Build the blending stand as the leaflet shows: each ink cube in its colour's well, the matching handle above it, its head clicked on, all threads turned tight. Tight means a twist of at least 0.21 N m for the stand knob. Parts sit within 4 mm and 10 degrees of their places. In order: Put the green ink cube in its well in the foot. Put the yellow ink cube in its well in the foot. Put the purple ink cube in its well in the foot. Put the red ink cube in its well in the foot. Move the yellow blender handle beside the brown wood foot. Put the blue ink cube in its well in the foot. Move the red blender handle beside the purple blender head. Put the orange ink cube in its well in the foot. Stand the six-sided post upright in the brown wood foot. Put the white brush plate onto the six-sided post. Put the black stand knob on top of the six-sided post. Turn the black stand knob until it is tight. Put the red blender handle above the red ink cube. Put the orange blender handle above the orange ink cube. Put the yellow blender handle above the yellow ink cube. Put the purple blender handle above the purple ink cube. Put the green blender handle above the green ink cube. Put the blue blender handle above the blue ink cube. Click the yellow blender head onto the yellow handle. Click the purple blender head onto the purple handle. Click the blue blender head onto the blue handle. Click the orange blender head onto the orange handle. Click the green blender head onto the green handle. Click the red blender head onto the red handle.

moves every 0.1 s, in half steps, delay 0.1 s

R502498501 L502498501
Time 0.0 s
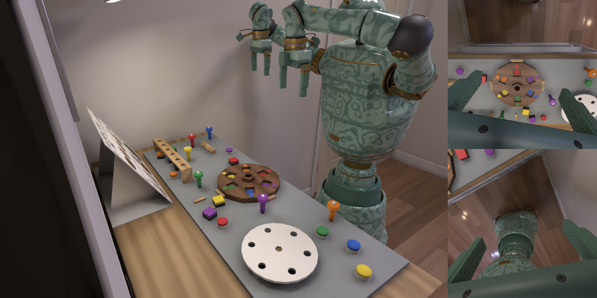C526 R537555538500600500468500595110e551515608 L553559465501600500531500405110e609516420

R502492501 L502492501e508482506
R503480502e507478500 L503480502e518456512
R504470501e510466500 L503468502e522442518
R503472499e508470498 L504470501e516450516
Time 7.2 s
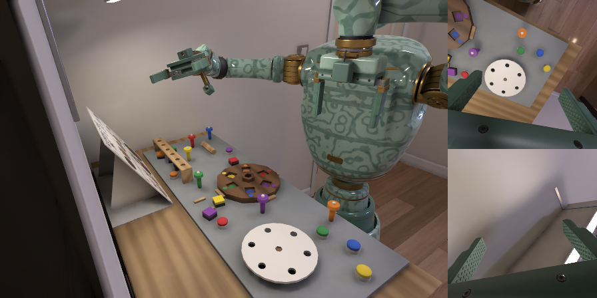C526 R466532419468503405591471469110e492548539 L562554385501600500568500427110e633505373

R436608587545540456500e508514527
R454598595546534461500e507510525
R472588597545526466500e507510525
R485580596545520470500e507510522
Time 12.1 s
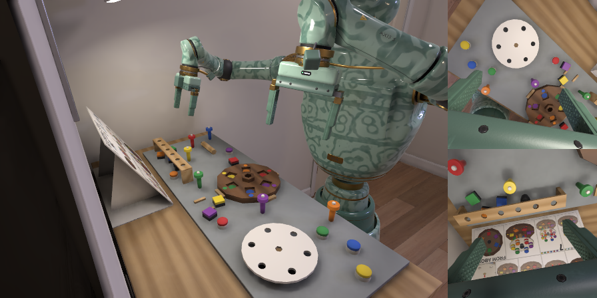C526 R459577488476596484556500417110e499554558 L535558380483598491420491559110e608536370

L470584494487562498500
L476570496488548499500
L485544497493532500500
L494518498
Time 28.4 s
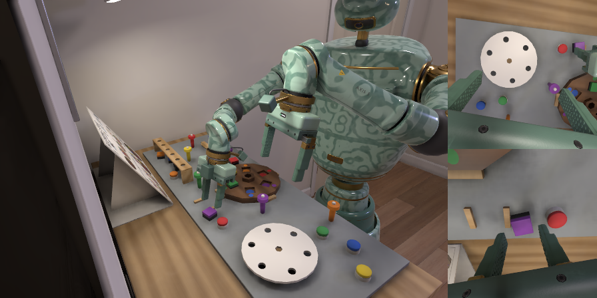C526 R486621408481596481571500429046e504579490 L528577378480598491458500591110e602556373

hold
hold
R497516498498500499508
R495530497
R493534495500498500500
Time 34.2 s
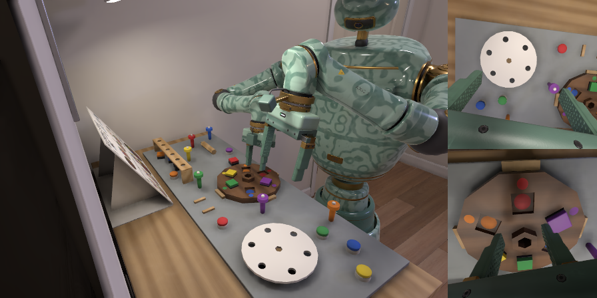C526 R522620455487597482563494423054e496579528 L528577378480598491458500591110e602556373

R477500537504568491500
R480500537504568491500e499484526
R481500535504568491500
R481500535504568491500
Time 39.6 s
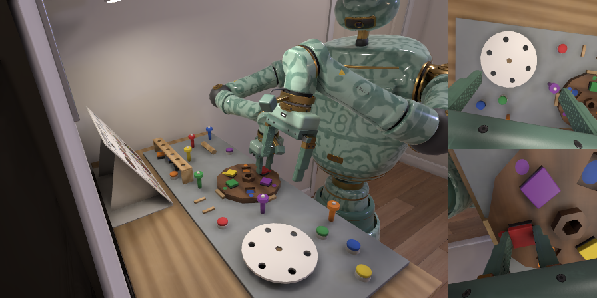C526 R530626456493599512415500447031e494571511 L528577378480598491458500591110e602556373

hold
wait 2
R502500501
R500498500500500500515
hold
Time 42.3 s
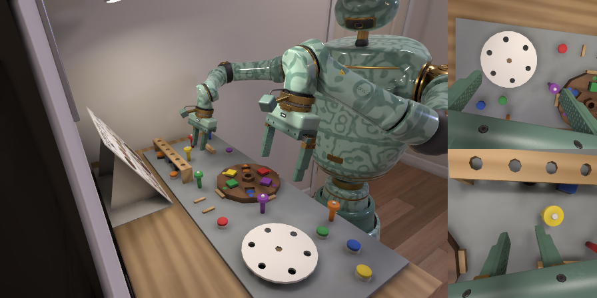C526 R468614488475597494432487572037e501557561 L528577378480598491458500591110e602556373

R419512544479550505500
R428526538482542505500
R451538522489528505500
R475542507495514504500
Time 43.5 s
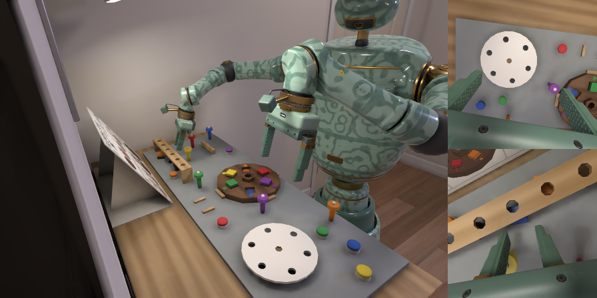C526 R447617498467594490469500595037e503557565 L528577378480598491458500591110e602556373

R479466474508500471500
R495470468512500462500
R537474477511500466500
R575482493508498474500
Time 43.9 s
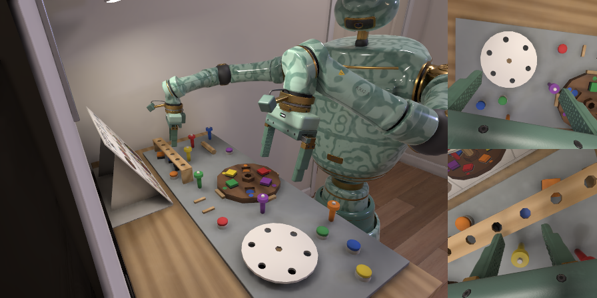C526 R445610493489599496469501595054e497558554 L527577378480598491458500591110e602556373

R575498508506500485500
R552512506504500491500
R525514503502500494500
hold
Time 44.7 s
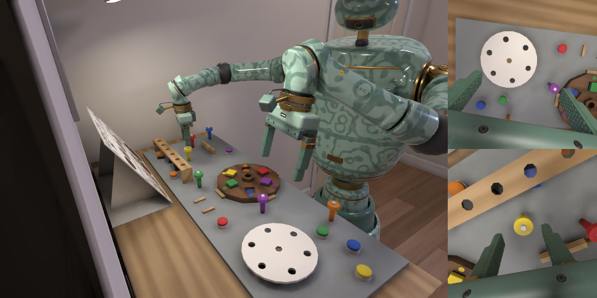C526 R458611493500600499468501595054e498557555 L528577378480598491458500591110e602556373

R502530504502500501500
R502534504
R501528503
R500520500
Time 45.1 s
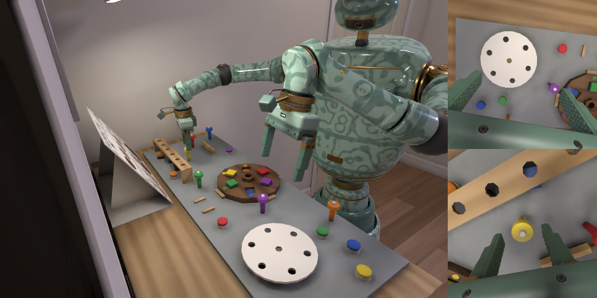C526 R458617494500600500468500595054e498559555 L528577378480598491458500591110e602556373

R500512500
R502506501
hold
hold
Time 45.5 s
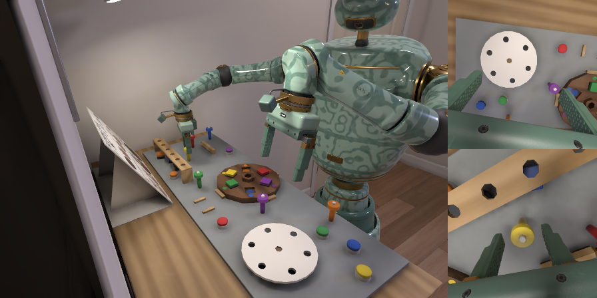C526 R458619494500600500468500595054e498560554 L528577378480598491458500591110e602556373

R500498500500500500466
hold
hold
hold
R502494501
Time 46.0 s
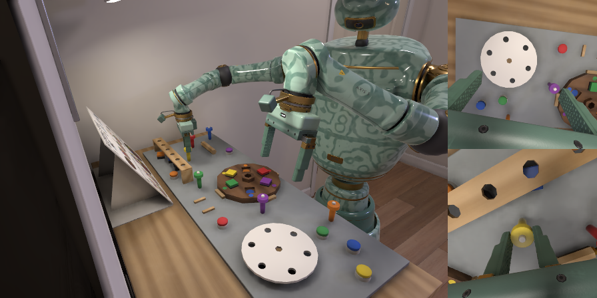C526 R458619493500600500468500595030e498560554 L528577378480598491458500591110e602556373

R503476499
R507458493
R531466465e494486488
R556486436e488492472
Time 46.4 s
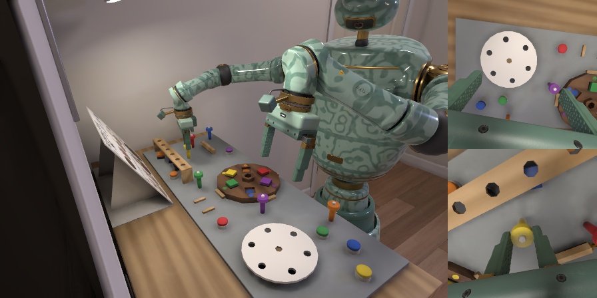C526 R459615493500600500468500595029e498558555 L528577378480598491458500591110e602556373

R569496421
R569500421
R567500424
R560502434
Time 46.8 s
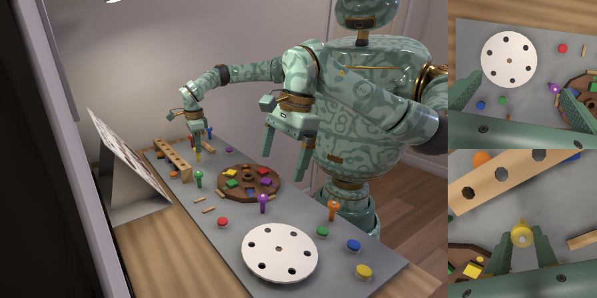C526 R472613478499600501468499595029e495558547 L528577378480598491458500591110e602556373

R539516457
R519530479
R506530495
R502518501
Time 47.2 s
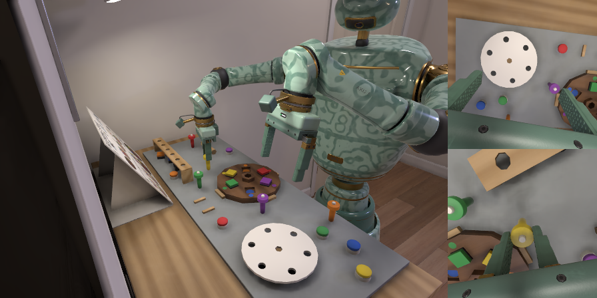C526 R481617468500600500468500595029e493560540 L528577378480598491458500591110e602556373

R502508501
hold
hold
R500500500500500500517
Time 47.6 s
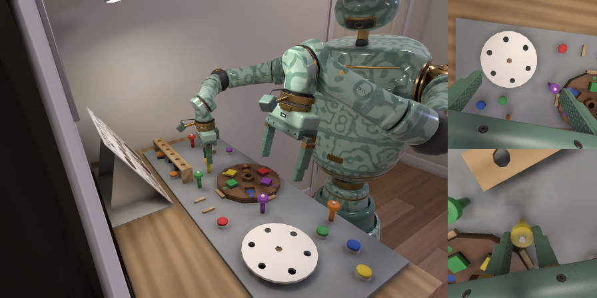C526 R481619468500600500468500595029e493561540 L528577378480598491458500591110e602556373

hold
hold
hold
R502494501
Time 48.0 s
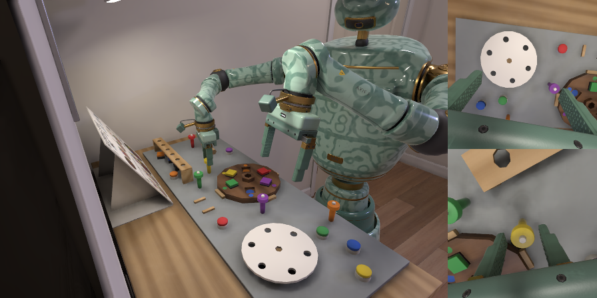C526 R481620468500600500468500595046e493561539 L528577378480598491458500591110e602556373

R499474502
R494456508500496500500
R478460529498478506500
R460474548499458512494
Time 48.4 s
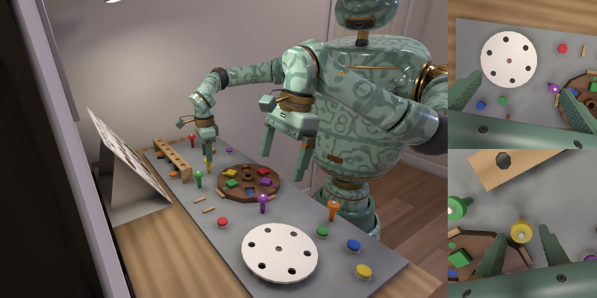C526 R480615469500600500467500594046e493559540 L528577378480598491458500591110e602556373

R456488550503444517500
R463494540506436519500
R472498530510434521500
R478498521512432521500
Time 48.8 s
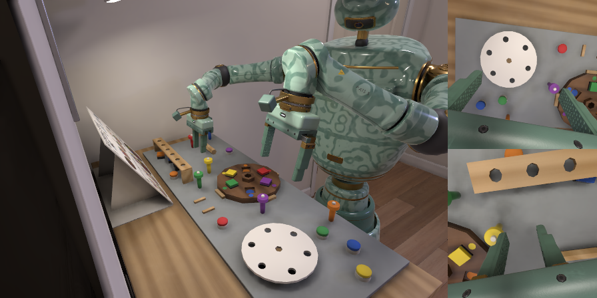C526 R472611478489599499435493576040e495558549 L528577378480598491458500591110e602556373

R480498518514432522500
R481498516514432522500
R481498516512432521500
R481498516511432522500
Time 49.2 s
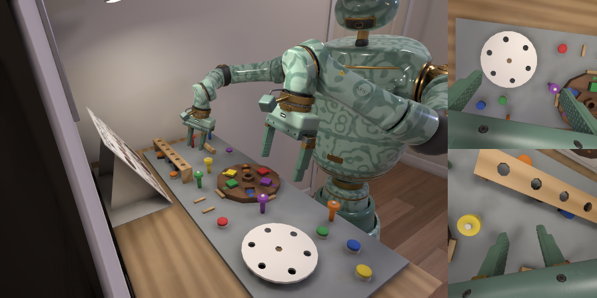C526 R467611482473596499409475534040e497559553 L528577378480598491458500591110e602556373

R481496516511432522500
R483496515514432522500
R483496515520434524500
R483498518526438525500
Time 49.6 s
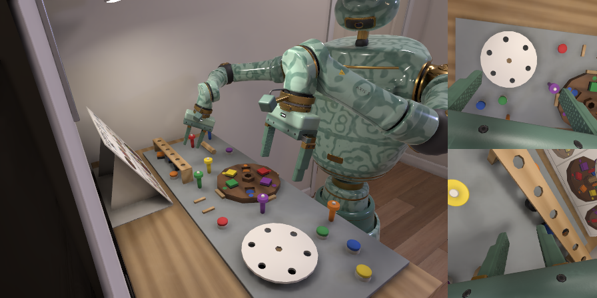C526 R463611485460591491410459485040e501558561 L528577378480598491458500591110e602556373

R483496518531442526500
R482496519535444527500
R483496518537444528500
R483498518536444529500
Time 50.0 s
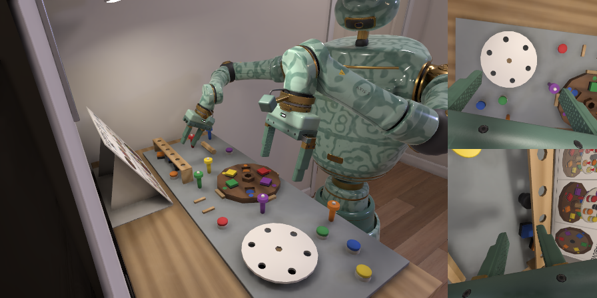C526 R459610489447584490436453440040e503557565 L528577378480598491458500591110e602556373

R484498516534444528500
R484498516534444528500
R485500514534444528500
R487506513537444528500
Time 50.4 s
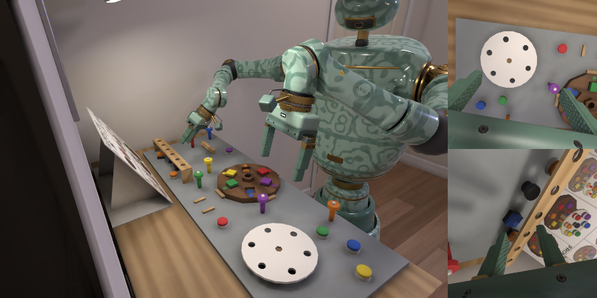C526 R455610492435575486477463410040e506556569 L528577378480598491458500591110e602556373

R480526518538446529500
R476548525538452529500
R472554520530466523500
R474548509519480515500
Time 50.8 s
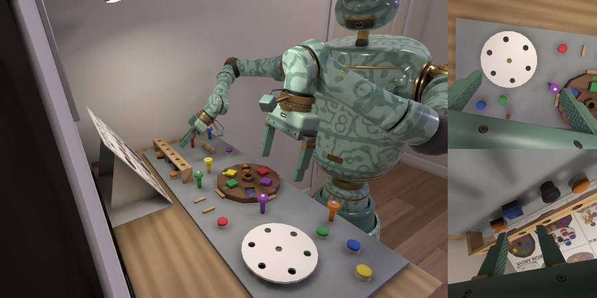C526 R451615496427565479519490402040e509555573 L528577378480598491458500591110e602556373

R486528503509490508500
R497508501
hold
hold
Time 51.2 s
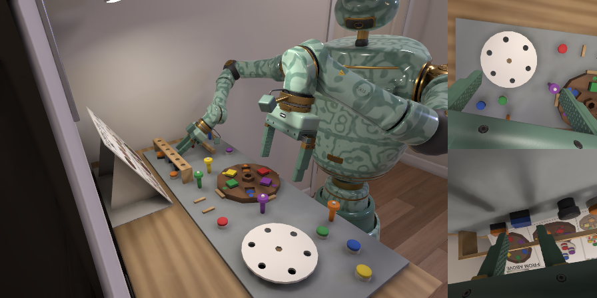C526 R447622497424561477529500404040e508557572 L528577378480598491458500591110e602556373

R500500500
R496502499499502502500
R493504500498502506500
R491506499497502508500
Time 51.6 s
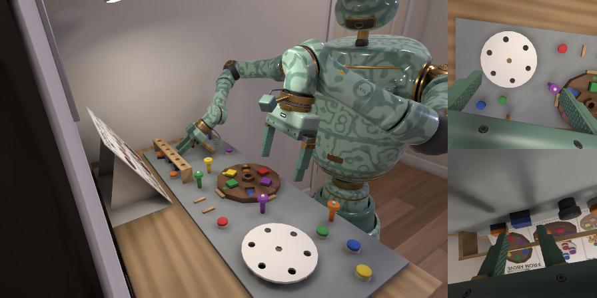C526 R447622497424560478528500404040e508558572 L528577378480598491458500591110e602556373

R492506497497502508500
R492504497496500509500
R492504497498500511500
R491506499
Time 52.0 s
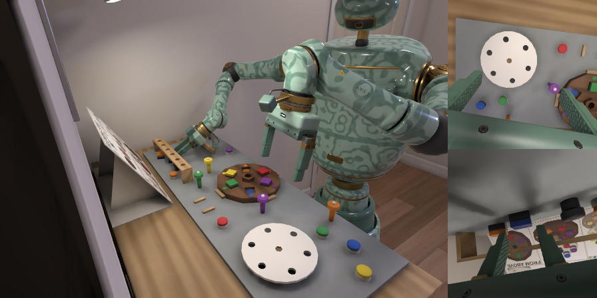C526 R445624496420555477528500404040e508560571 L528577378480598491458500591110e602556373

R491506499
R492504497
R492504497
R492504497
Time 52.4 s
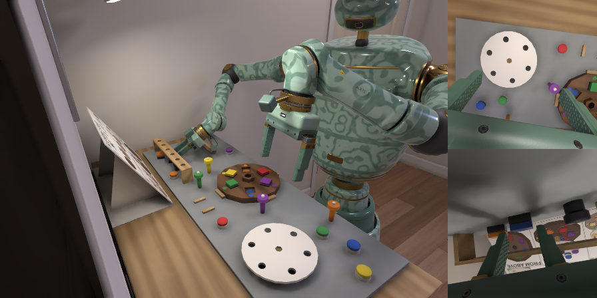C526 R443625496419553477527500404040e507561569 L528577378480598491458500591110e602556373

R492504497
R491504499
R491504499
hold
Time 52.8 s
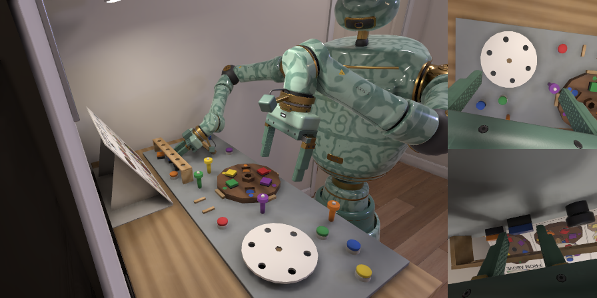C526 R441627495419554477527500404040e506562568 L528577378480598491458500591110e602556373

hold
hold
R500500500500500500479
R500500500
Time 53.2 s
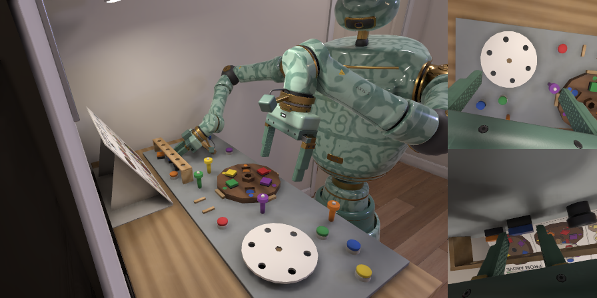C526 R440627495419553477527500404038e506563568 L528577378480598491458500591110e602556373

hold
hold
R509496501
R518488505
R532486510
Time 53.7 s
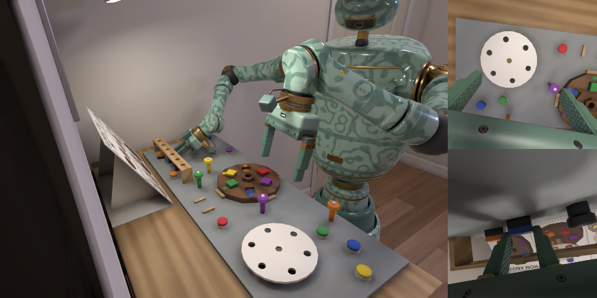C526 R441627495419554477527500404031e506562568 L528577378480598491458500591110e602556373

R547490516499498502500
R555498519
R554502517
R540506513
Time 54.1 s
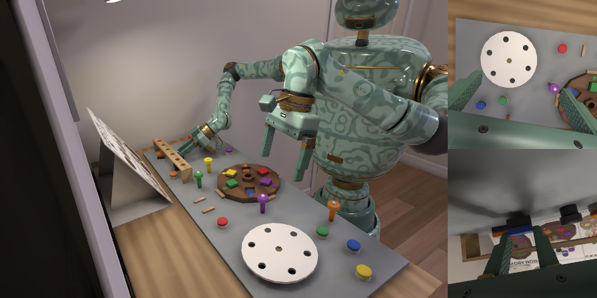C526 R450625498419553476528500404031e509559572 L528577378480598491458500591110e602556373

R520510506
R506510502
R500506500
hold
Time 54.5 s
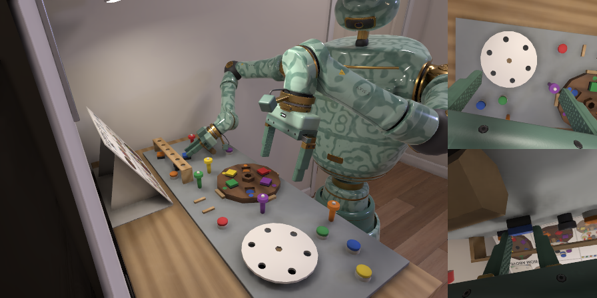C526 R455627499419553476528500404031e510559573 L528577378480598491458500591110e602556373

hold
R500500500500500500515
hold
hold
